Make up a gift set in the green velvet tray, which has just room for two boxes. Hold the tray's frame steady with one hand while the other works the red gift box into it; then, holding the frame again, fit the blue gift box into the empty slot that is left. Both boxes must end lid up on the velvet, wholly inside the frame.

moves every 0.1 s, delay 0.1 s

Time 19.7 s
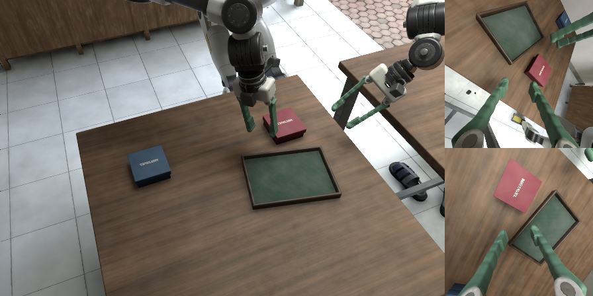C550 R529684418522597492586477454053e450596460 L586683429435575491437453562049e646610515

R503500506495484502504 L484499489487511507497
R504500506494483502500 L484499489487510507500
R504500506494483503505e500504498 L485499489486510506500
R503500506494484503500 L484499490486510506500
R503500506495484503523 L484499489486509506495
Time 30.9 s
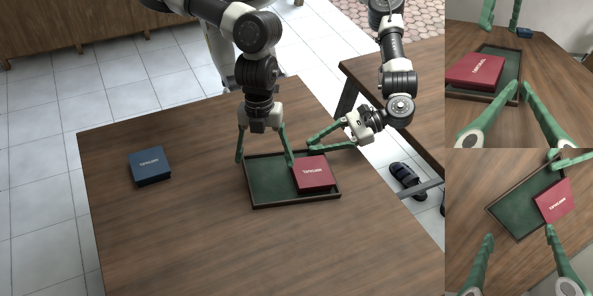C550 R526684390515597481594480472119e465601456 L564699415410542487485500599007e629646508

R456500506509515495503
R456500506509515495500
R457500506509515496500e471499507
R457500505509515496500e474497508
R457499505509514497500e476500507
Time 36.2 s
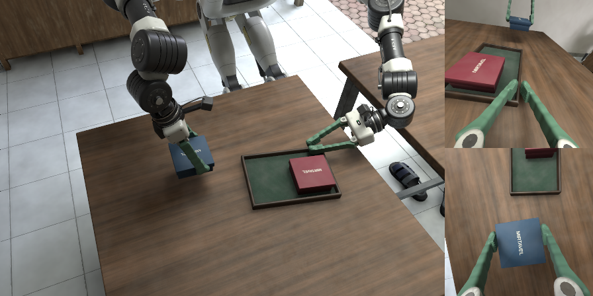C550 R487682395533594510529500404099e445602459 L564699415410542487485500599007e629645508

R534499495499503500500
R533500495499503500500
R533500496
R533499496500502499500e522497498
R533499495500503500500e524495499 Le501499500
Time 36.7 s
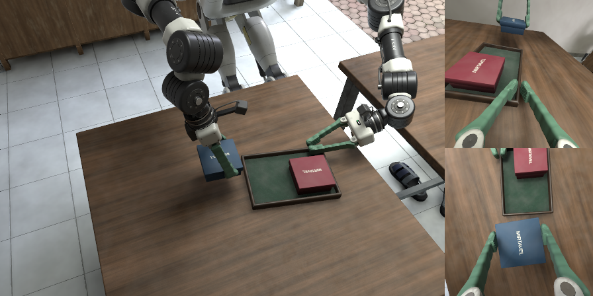C550 R505682392533594508524500403099e457603457 L564699415410542487485500599007e629645508

R533499495500503500500e527499499
R533500496500503500500
R534499495499503499500
R533500495
R530501495500502500500
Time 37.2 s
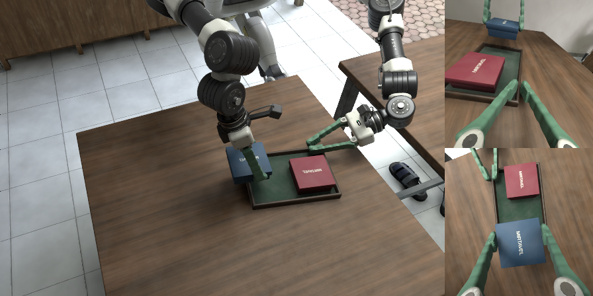C550 R524682389534594506519500402099e472603456 L564699415410542487485500599007e629645508

R528503496500503500500
R523506497
R517506497
R513506498500501500500
R509506498
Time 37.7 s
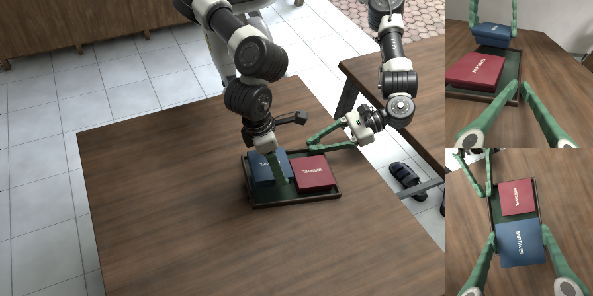C550 R536684387534594506516500401099e488608456 L564699415410542487485500599007e629645508

R504505499
R501505499
hold
hold
hold
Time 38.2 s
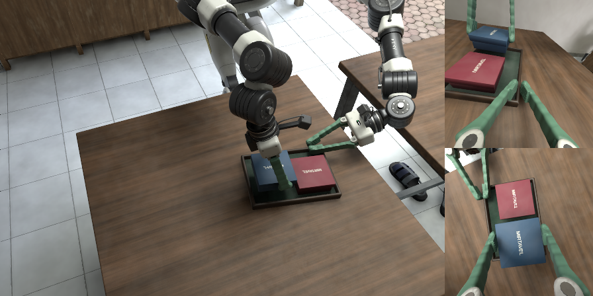C550 R538687386534594505515500401099e491610456 L564699415410542487485500599007e629645508

R500501500
R501503500
R502508500500499500500
R502511500
R501514500500499500500
R500515499
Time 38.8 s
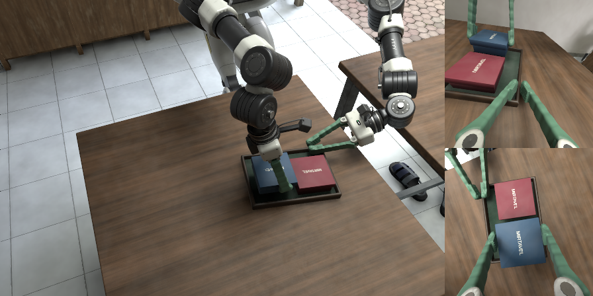C550 R539690386534594506516500401099e491612456 L564699415410542487485500599007e629645508

R500515499
R500511500
R500507500
R500504500
R500502500
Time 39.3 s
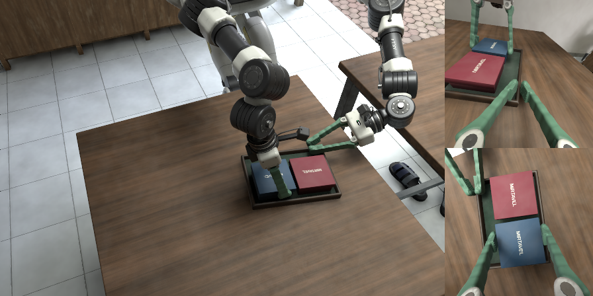C550 R539697386534594506517500401099e491616455 L564699415410542487485500599007e629645508

hold
hold
R500501500500500500517
hold
hold
hold
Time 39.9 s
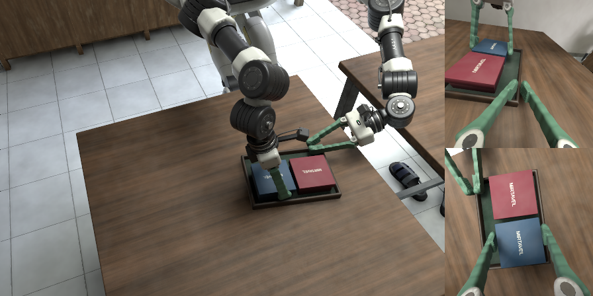C550 R539697386534594506517500401105e491616455 L564699415410542487485500599007e629645508

hold
hold
R500497500
R500492500
R500485501500500500491 L500500500500500500517
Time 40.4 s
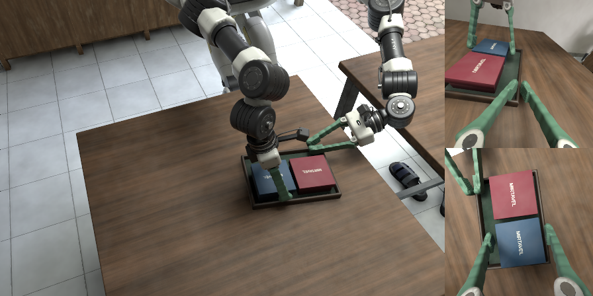C550 R539696386534594506517500401116e491616455 L564699415410542487485500599007e629645508

R499478502
R496476505500500501461
R492477511500500502500
R487484517500500502460
R482492523500500502460 L500499500
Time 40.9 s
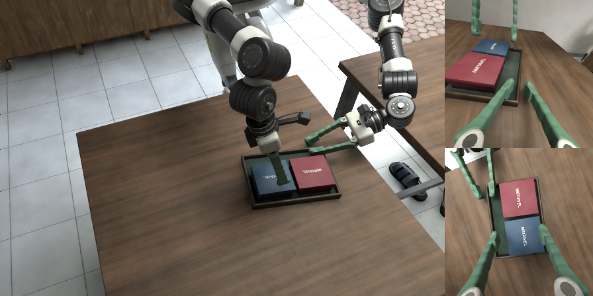C550 R537685390532595505516500401084e487608456 L564699415410542487485500599024e629645508

R479496526500499503460 L499498500
R478498528499499503471 L500492500
R479500530499500503500 L501484500500500500527
R482505525500500503500e467495504 L501473501
R487511518e481493505 L501466505500500500540
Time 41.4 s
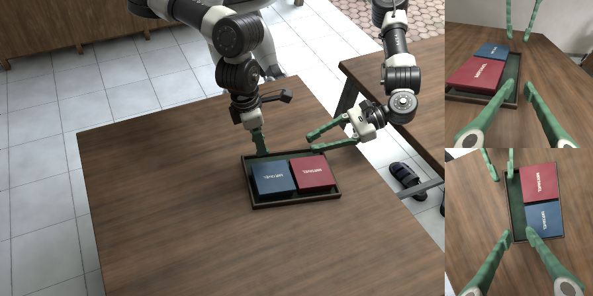C550 R526684404527596503516498401034e459604456 L564694415410542487485500599024e631643508

R494516510501499501500e491500501 L506464512500500500540e533469510
R498519504 L509467520500500500540
R499520501 L513475528501500500540
R501514499 L514475529500501500540
R500512501 L510484526500501500540
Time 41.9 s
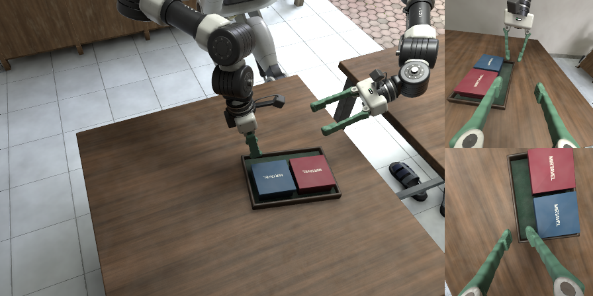C550 R523693408525597504517500401034e453605457 L569677424411543486485500599084e650627515

R500508501 L507491517500501501533
R500504499 L504497507
L501499502
hold
hold
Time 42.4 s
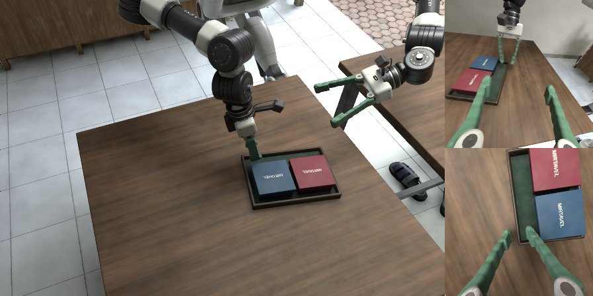C550 R523696408525597504517500402034e453608456 L571673431410542487486500599124e659622520

R501503501500501500496
R501506501501501500490
R501510501
R501512501500501500500
R500511500
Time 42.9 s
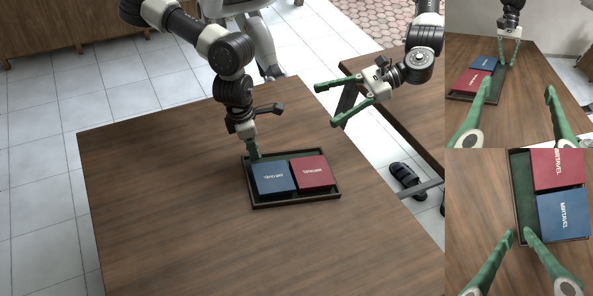C550 R524699409525597505516500401024e453609456 L571673431410542487486500599124e659622520

R500507500
R500504500
hold
hold
R500500500500500500483
hold
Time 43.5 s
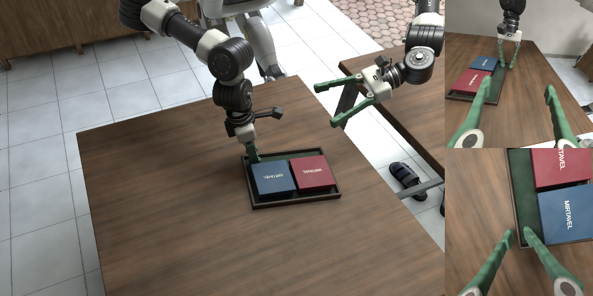C550 R524702409526597504516500401024e452611455 L571673431410542487486500599124e659622520

hold
hold
hold
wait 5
R500500497500501500500
R500500494500503500500
